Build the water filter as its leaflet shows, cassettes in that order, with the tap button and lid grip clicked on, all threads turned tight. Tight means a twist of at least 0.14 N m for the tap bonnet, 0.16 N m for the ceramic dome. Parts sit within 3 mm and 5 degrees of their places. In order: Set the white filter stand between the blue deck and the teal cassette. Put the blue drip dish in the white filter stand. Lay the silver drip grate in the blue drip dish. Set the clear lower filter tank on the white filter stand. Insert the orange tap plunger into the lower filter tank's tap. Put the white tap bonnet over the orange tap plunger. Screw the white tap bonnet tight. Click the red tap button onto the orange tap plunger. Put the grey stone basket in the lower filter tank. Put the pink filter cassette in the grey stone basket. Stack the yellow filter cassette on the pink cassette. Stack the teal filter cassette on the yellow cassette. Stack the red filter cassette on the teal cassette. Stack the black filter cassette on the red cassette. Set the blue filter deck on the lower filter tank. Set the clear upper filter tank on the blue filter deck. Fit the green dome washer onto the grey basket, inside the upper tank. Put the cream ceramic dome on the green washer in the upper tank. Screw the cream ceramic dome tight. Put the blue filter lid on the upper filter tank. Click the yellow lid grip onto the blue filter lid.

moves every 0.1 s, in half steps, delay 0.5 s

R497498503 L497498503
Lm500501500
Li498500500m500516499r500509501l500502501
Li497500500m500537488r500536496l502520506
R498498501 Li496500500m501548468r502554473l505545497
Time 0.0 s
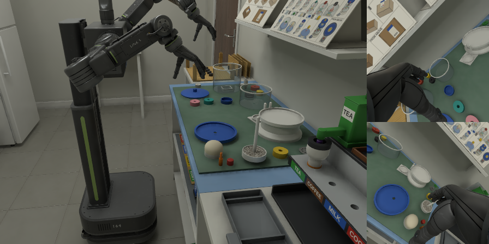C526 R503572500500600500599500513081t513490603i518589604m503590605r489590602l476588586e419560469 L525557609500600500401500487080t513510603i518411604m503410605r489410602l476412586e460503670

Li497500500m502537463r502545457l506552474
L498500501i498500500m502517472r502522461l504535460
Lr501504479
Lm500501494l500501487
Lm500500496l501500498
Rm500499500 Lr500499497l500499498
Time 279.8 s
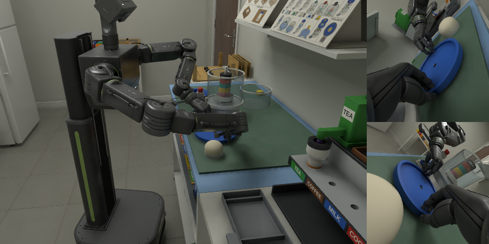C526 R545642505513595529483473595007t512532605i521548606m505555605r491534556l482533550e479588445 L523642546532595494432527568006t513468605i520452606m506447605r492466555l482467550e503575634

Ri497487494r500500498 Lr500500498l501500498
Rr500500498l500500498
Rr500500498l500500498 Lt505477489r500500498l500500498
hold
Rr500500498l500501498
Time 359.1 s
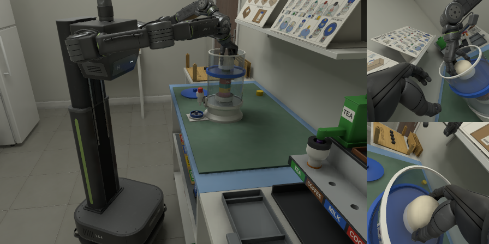C526 R549578577499600499577501563068t513501605i520581606m506581605r492533555l482533549e477536511 L549551620522593470444537574047t513491604i520431605m505430605r491466556l482467550e470550687

R497496497499526496500t500499500i500502500m500502500
R497498497499470498500t500498500i500503500m500503500
R497498497499420498500t500498501i500503500m500504500e504514444
R497500497500390500500t500497500m500504500
R497498497500374500500t500496500r500500501
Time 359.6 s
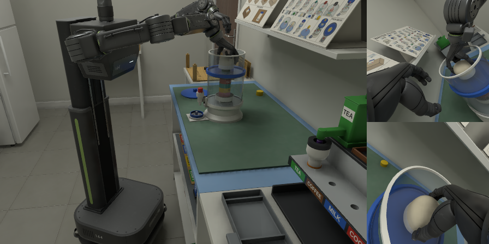C526 R549578578499600501599501489069t512500605i520582606m506581605r492533554l482533549e476533521 L549551621522593470444537574047t513491604i520431605m505430605r491466556l482467550e470550687

R496498499502368499500l500500501
R497498499501366497500e508550504
R497498499503372497500t500503500i500501500m500496500e509534541
R497498499503386497500t500504500m500495500e504512572
R497496499503420497500r500500501
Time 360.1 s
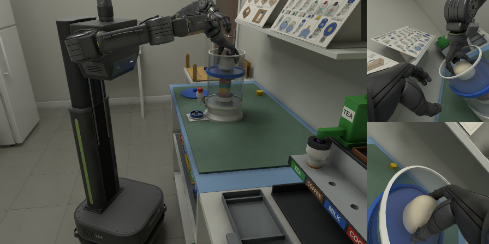C526 R549578578499600500594501533078t512496605i520586605m506586605r492533554l482533549e477536513 L549551620522593470444537574047t513491604i520431605m505430605r491466556l482467550e470549687

R496496499503474497500t500503500m500495500e501490523
R496496499501532497500t500499500m500499500
R494498495500580500500t500505501i500497501m500498500r500501499
R494500495500610500500t501510501i500495501m500496500r500500498l500500498e491458450
R493500498502624499500t500512501i500494502m500494500r500500497l501500498e495472476
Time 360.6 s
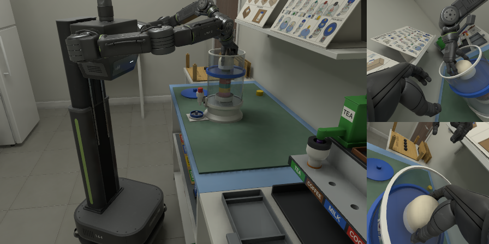C526 R549578578499600500542501591074t513498605i520587605m505582605r492533555l482533550e478542518 L549551621522593470444537574047t513491604i520431605m505430605r491466556l482467550e470550687

R494500502501630497500e496482508
R496498501501632497500m500493500r500500498l501500498e502496541
R498498501501628497500t501505500i499497501m500496500l500500499
R497498499501614497500t501501500i500499500m500499500r500500501l500500501
R497498499501582497500t501500500i500501500m500501500
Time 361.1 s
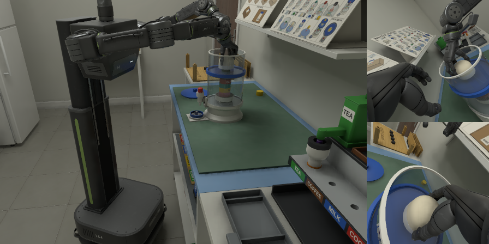C526 R549578577499600499577501563068t512502605i520584606m506581605r492534554l482533549e477536511 L549551620522593470444537574047t513491604i520431605m505430605r491466556l482467550e470550687

R497498497501526497500t500499500m500502500l500500501
R497498497499470498500t500499501i500502499m500503500
R497498497500420500500t500499501i500502499m500504500e505518448
R495498497500390500500i500502499
R496498499500374500500i500503499
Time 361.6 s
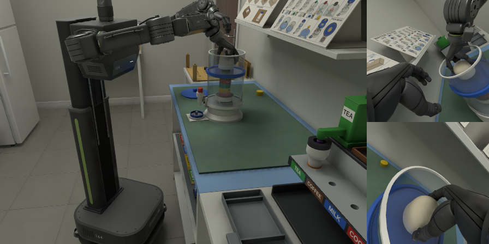C526 R549578578500600501599500489070t512500605i521584606m506580605r492533553l483533548e477534520 L549551621522593470444537574047t513491604i520431605m505430605r491466556l482467550e470549687

R496500499501368497500t500501500e506548471
R497500499501366497500e506536506
R499498498503372497500t500495499m499496500r500500502l500500502e504524541
R497496499503388497500m499495500e503508570
R497496499503420497500
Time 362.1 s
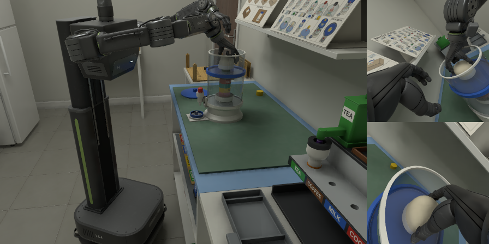C526 R549578578499600500594501533076t512497605i520586605m506585605r492533554l482533548e477538513 L549551620522593470444537574047t513491604i520431605m505430605r491466556l482467550e470549687

R496496499503474497500t501500500i500499500m501500500
R496496499501530497500t500506501i500497501m500498500r500501499l500500499
R495498497500580500500t500511502i500496501m500496500r500500498l500500498
R494498495500610500500t500513502i500496501m500494500r500500497l501500498e493454452
R493500498502624499500l501500498e494462475
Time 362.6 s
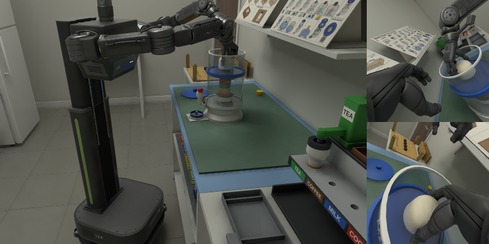C526 R549578578499600500542500591078t512494604i520587605m505581605r492533555l482533550e478542518 L549551621522593470444537574047t513491604i520431605m505430605r491466556l482467550e470550687

R494500500502630499500i500496501m500494500r500500498l501500498e495474506
R496498501501634497500m500493500r500500498l500500498e500490540
R498498501501628497500t500504500i499497500m500496500l500500499
R497498499501614497500t500501500i500499500m500499500r500500501l500500501
R497498499501590497500t500499500i500501500m500501500
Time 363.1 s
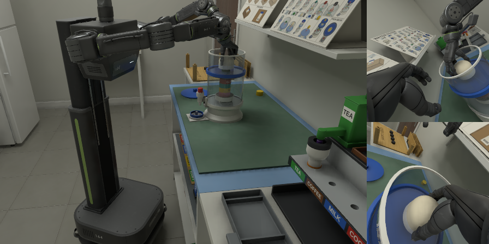C526 R549578577499600499577501564069t512501606i520584606m505580605r492534553l483533548e477537511 L549551620522593470444537574047t513491604i520431605m505430605r491466556l482467550e470550687

R497496497499558498500t500499500i500503499m500502500
Rt500499500i500503499m500503500
Rt501500500m500502500
hold
hold
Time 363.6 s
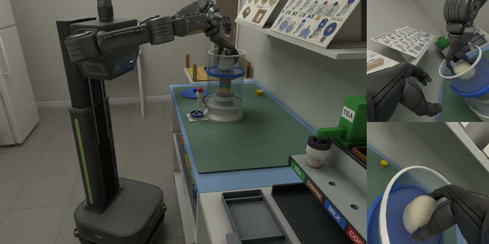C526 R549578578500600501599500488070t512499605i520583606m506581605r492533552l483533547e477534521 L549551621522593470444537574047t513491604i520431605m505430605r491466556l482467550e470549687

R494500502500502500500i500503499
Rt501502501
R496502501500480500500
R496500501500454500500t501502501i500503499
R497500499500418500500
R497500497502392499500e504524425
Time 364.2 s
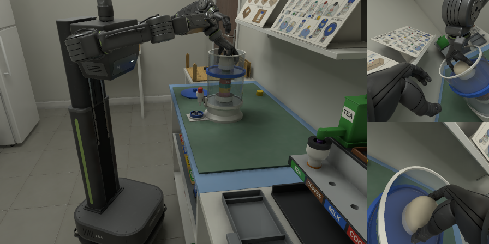C526 R549577578500600500597500475074t512497605i520584606m506583605r492533553l483533548e476534524 L549551620522593470444537574047t513491604i520431605m505430605r491466556l482467550e470549687

R497500497502374499500
R499498496501366497500i500500499
R499498496501364497500i500499500e506542492
R499498498503366497500t499495499i500501500m500497500r499500503l500500502e505530528
R497498499503380497500m500495500e504514560
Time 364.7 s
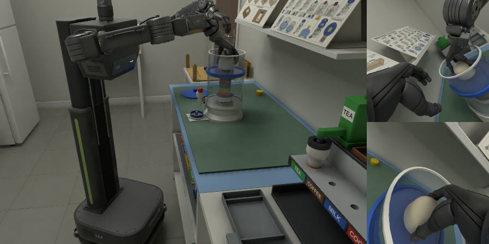C526 R549578578499600500600501501074t513498606i520587605m506583605r492533553l483533548e477536517 L549551621522593470444537574047t513491604i520431605m505430605r491466556l482467550e470549687

R497498499504404499500i500501500m500499500
R496498501503458497500t500503500i500498500m500499500r500501501
R496498499501514497500t500509502i500496501m500497500r500501498l500501498e497488484
R493498498499568498500t500513502i500494502m500494500r500500498l501500498
R494498495500602500500t500511501i500495501m500494500r500500498l501500498
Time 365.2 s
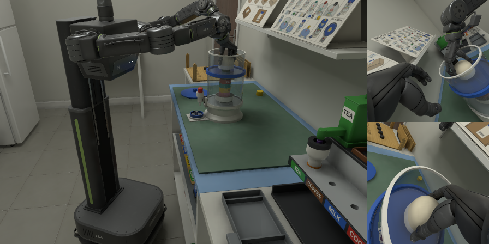C526 R549578578499600499562501578075t513497605i520586605m506582605r492533554l482533549e478542515 L549551620522593470444537574047t513491604i520431605m505430605r491466556l482467550e470550687

R493500498503620501500r500500498l501500498e492460467
R494500500502628499500i499495501m500493500r500500498e496474499
R496498501502632499500i499497501r500500498l500500498e498494528
R496498501501632497500t501505501i500498501m500494500
R498498501501620497500t501502500i500499500m500498500r500501500l500500501
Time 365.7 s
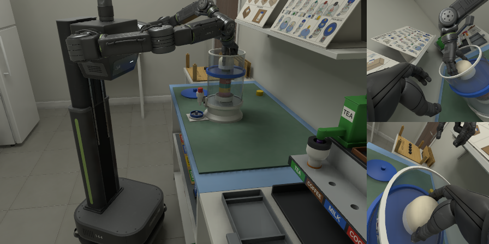C526 R549578578500600499556500583070t512500606i520583606m505580605r492534553l482533548e477539513 L549551620522593470444537574047t513491604i520431605m505430605r491466556l482467550e470550687

R496498499499596498500t501500500i500499500m500501500r500500501
R496498499499542498500t500499500i500499500m500502500
R496498499499486498500i500501500m500503500
R495498497500434500500t501500500i500502499m500503500
R497498497500398500500
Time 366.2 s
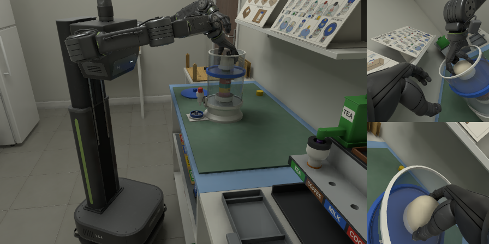C526 R549578578499600501599501513069t511500606i520584606m505580605r492534551l482533546e477535517 L549551620522593470444537574047t513491604i520431605m505430605r491466556l482467550e470550687

R497498497500378500500i500502499
R497498497499370498500e506546467
R497500497499368498500e505536496
R497498497501370497500t500498500i501504499m500497500r500500503l500500503e505526530
R497498499503382497500i500503499m500495500e504514560
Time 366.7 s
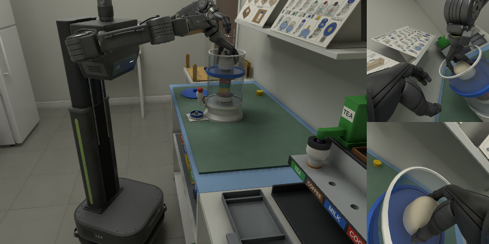C526 R549578578500600501600500504074t512498605i520585606m505583605r492534552l482533547e477536516 L549551621522593470444537574047t513491604i520431605m505430605r491466556l482467550e470549687

R497498499504406499500m500495500r500500503
R498496501503458497500t501504500i500498500m500499500r500500501
R496498499501514497500t501509501i500496501m500498500r500501498l500500498
R493498498500566500500t501513501i500494502m500496500r500500497
R492498496500602500500l501500498
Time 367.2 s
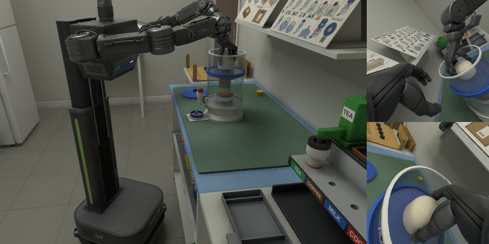C526 R549578578499600499562501578075t512496605i520586605m505582605r492533553l482533549e478543515 L549551621522593470444537574047t513491604i520431605m505430605r491466556l482467550e470550687

R493498498502622499500t501510500i500495501m500494500r500500498l501500498e492452467
R494498500502630499500m500493500r500500498e494460500
R496498501504632499500r500500498l500500498
R496496501501630497500t501506501i500497501m500495500
R497496499501618497500t501502500i500500501m500498500r500500501l500500501
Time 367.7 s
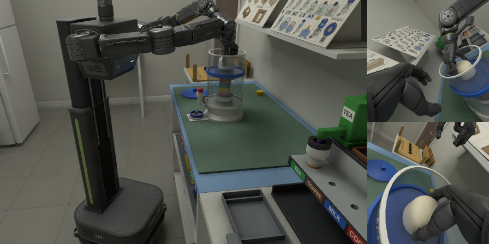C526 R549578578500600500555500583069t512501605i520584606m505580605r492534553l482533548e478541513 L549551620522593470444537574047t513491604i520431605m505430605r491466556l482467550e470550687

R497496499499596498500t501500500i500501500m500501500
R497496499499542498500t500499500i500501500m500502500
R496498499499488498500t501499501i500502500m500503500
R495498497500432500500t501499501i500502499m500503500
R497500497500398500500t501499500m500503500
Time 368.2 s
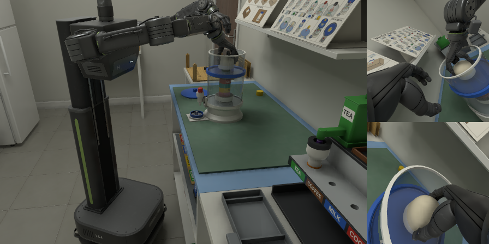C526 R549578578499600501599500513068t512501605i520583606m505579605r492534551l482533546e476533517 L549551620522593470444537574047t513491604i520431605m505430605r491466556l482467550e470550687

R497498497500378500500
R499498496499370498500i500500501
R499498498501368497500t500497500m500503500r500500501e506552494
R499498496501368497500t500500499i500496500m500497500r500500503l500500503e505538528
R497498499504382499500t500503500i500501500m500495500e503516564
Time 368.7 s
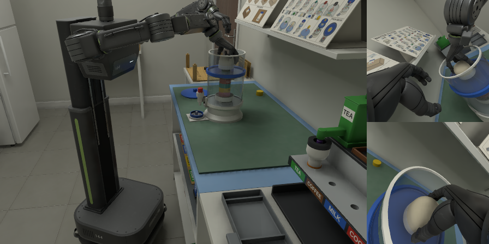C526 R549578578500600501600500504074t512497605i520585605m505583605r492534552l482533547e477534516 L549551621522593470444537574047t513491604i520431605m505430605r491466556l482467550e470549687

R496498499503406497500
R496496499503458497500t500501500m500499500e499492538
R496496499501514497500t500504500i500499500m500499500l500500499
R495496497500568500500t500509501i500496501m500497500r500500498l500500498
R494498495500602500500t501512501i500495501m500495500e493462445
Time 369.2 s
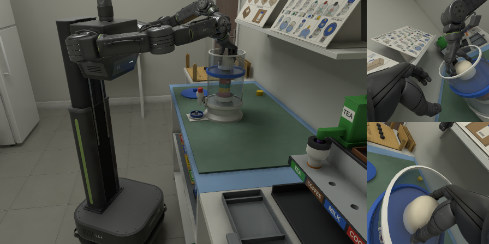C526 R549578578499600499562501578075t512497605i520583606m505584605r492534554l482533549e478542515 L549551620522593470444537574047t513491604i520431605m505430605r491466556l482467550e470550687

R492500496502622499500r500500497l501500498e495472464
R494500500502628499500t501512501i499495501m500495500l501500498e497484497
R496498501501632497500r500500498
R498498501501632497500t501509501i499496501m500496500
R497498499501618497500t501503500i500499500m500499500r499500500
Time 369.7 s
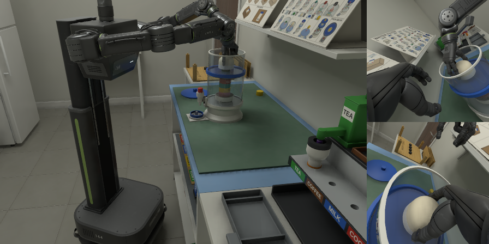C526 R549578578500600500556500583070t512500605i520584606m505579605r492534554l482533549e477538513 L549551620522593470444537574047t513491604i520431605m505430605r491466556l482467550e470550687

R497498499499598498500t501500500i500501500m500501500r500500501l500500501
R496498499499566498500t501499500i500502499m500502500
Rt501499500i500503499m500503500
Rt501498500m500503500
Rt501497500m500503500
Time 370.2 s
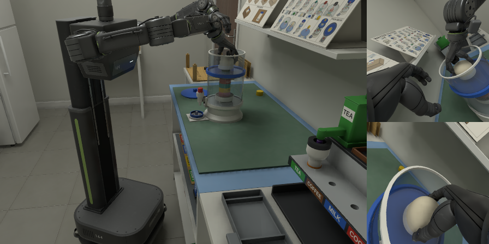C526 R549578578499600501599501512069t511500605i520583606m505579605r492534551l483533547e477533518 L549551620522593470444537574047t513491604i520431605m505430605r491466556l482467550e470550687

hold
R497498497t500499500
Ri500502499
R497500497500504500500i500503499
R494500495500502500500
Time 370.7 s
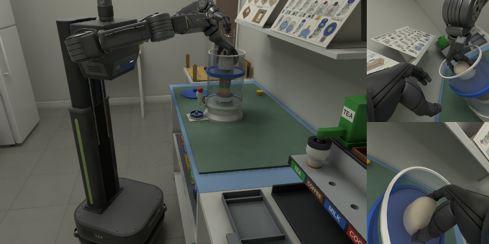C526 R549578578500600501597500476074t512497605i520584606m505582605r492533552l482533548e476533524 L549551621522593470444537574047t513491604i520431605m505430605r491466556l482467550e470549687

R494500495500482500500
R495498497499454498500
R497498497499418498500
R497498497499392498500e504526425
R497498497499374498500
R496498499501368497500
R497498499501366497500i501501500e507556487
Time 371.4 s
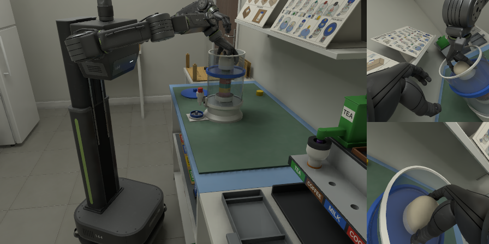C526 R549578578500600501598500479077t512496605i520586605m505583605r492533552l482533548e476533522 L549551621522593470444537574047t513491604i520431605m505430605r491466556l482467550e470549687

R497498499503368497500t501502500i500501499m500497500r499500503l500500502e507542523
R497498499503380497500t501504500i500501500m500495500e505522555
R497498499503404497500t501504500m500495500e502504573
R496496501503456497500t500501500i500497501m500499500
R496496499501512497500t500504501i500494502m500498501r500501500
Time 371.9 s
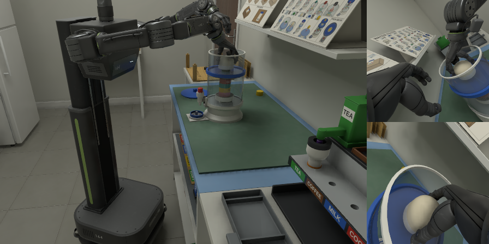C526 R549578578500600500586500551077t512496605i520587605m505583605r492533552l482533548e477540511 L549551620522593470444537574047t513491604i520431605m505430605r491466556l482467550e470550687

R495496497499566498500t500509501i499492502m500496500r500500498l500500498
R492498496500602500500t500511501i499493501m500495500e493460450
R493498498500622500500t501510501m500494500r500500498l501500498e491464471
R494498500502630499500t501510501r500500498l501500498e497480503
R496498501502632499500m500493500r500500498
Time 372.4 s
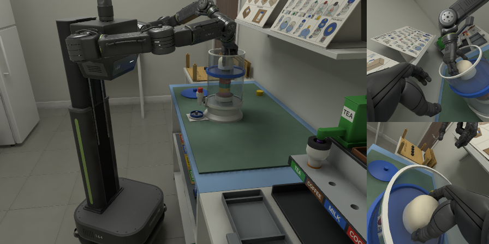C526 R549578578500600501539499592072t513499605i520586605m505580605r491533555l482533550e478542517 L549551621522593470444537574047t513491604i520431605m505430605r491466556l482467550e470550687

R498498501503632497500t501507500i500497500m500495500
R499498498501618497500t500502500i500499500m500498500r500500501l500500501
R497496499501596497500t500499500i500501500m500501500
R497496499499542498500t500499500i500502500m500502500
R497496497499486498500t500499500i500503500m500502500
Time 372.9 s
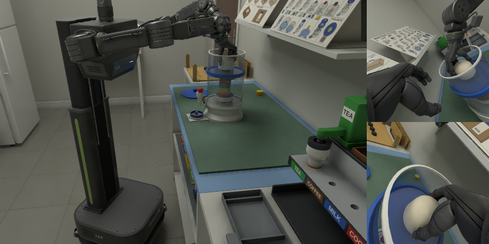C526 R549578578500600500589501546067t512502605i520582606m505580605r491534552l482533547e477536512 L549551620522593470444537574047t513491604i520431605m505430605r491466556l482467550e470550687

R497498497499432498500t500498500i500503500m500503500
R497500497500398500500t500497500m500503500e505528436
R497498497499378498500t500496500i500499500m500504500
R496498499499370498500i500499500
R496498499501366497500t500499500i500499500e508552491
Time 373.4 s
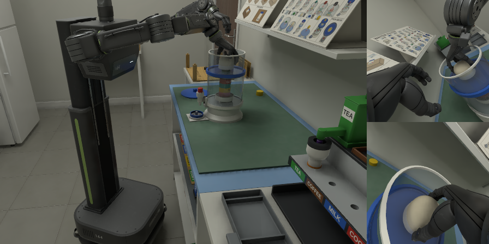C526 R549578578501600501599499485070t512500605i520583606m505581605r492533553l482533548e476533521 L549551621522593470444537574047t513491604i520431605m505430605r491466556l482467550e470550687

R497500499501368497500t501499500i500503499m500497500r500500503l500500502e503538524
R497500499503382497500m500495500
R496498499505406496500t500499500e502504568
R496496499503458497500t500499500m500495500
R496496499501514497500t500501500m500499500
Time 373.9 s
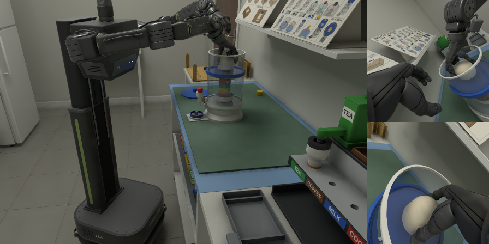C526 R549578578500600499585500552078t512495605i520584606m505586605r492533553l482533548e477540511 L549551620522593470444537574047t513491604i520431605m505430605r491466556l482467550e470550687

R495496497500568500500t500506501i501499500m500498500r500501499
R494498495501602502500t500511502i500496501m500496500r500500497l500500498e491460450
R492500496503620501500t500511502i500496501l501500498e492466469
R496500499502628499500t500510501i499496501m500494500r500500498e497480503
R498500501501632497500i499495501r500500498l501501498e500492534
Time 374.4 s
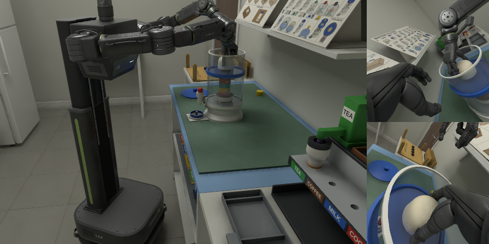C526 R549578578501600501539499592077t513494605i519585606m505580605r492533556l482533550e478542517 L549551621522593470444537574047t513491604i520431605m505430605r491466556l482467550e470550687

R498500501501632497500t501506501i499497501m500495500l500500499
R497498499501620497500t500502500i500499500m500499500r500500499
R497498497499596498500t500499500i500501500m500501500r500500501l500499501
R497498497499542498500t500499500i500502499m500502500l500500501
R497498497499486498500t500499500m500503500
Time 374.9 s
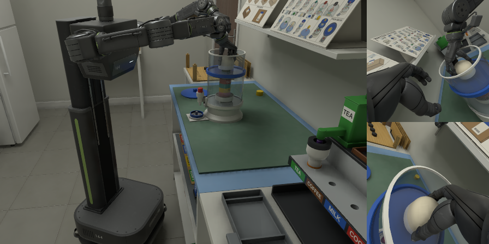C526 R549578578499600500589501546069t512500606i520583606m505580605r492534553l482533548e477536512 L549551620522593470444537574047t513491604i520431605m505430605r491466556l482467550e470550687

R497498497499432498500i500502499m500502500
R494500495499398498500
R495498497499378498500
R495498497499368498500i500503499
R497498499501366497500e506540494
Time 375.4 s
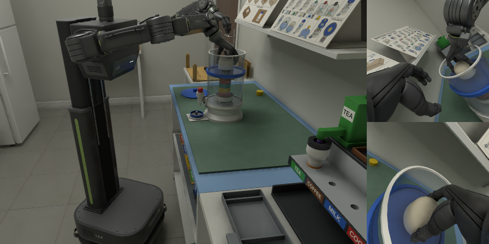C526 R549578578500600501599500485073t512497605i520584606m505581605r492534553l482533548e477534521 L549551621522593470444537574047t513491604i520431605m505430605r491466556l482467550e470549687

R497500499501368497500t500500499i500503499m500497500r500500503l500499502e504526526
R497498499503382497500t500502499m500495500e503510556
R497498499503406497500t500502499m500496500
R496496499503458497500t500502500i500501500m500499500
R496496499503512497500t500503501i500498501m500498500r500500499e497486484
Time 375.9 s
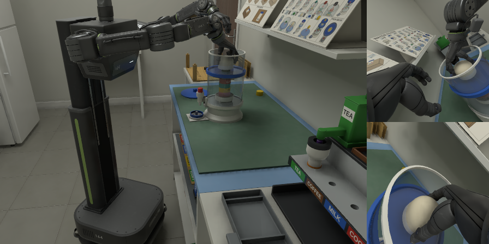C526 R549578578500600500586501552075t513497605i520585606m505582605r492534553l482533548e477542511 L549551620522593470444537574047t513491604i520431605m505430605r491466556l482467550e470550687

R495496497501566497500t500508501i500496501m500496500r500500498l501501498
R495498497500602500500t501511502i500494502m500494500r500500497e489448451
R493500498501622502500e492460475
R494500500503630501500t501511501m500493500r500500498l500500498e497478505
R496498501502632499500r500500498e499494532
